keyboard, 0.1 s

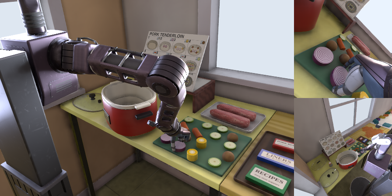R 85 600 788, 0 100 0, 67 0 74, 34, tips 13 7 104, 13 69 105, 5 37 55, -8 33 49, -18 33 45. Base. Camera 628, -3 43 90, 100 8 0

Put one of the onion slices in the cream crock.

> r9 w11 q2 x15
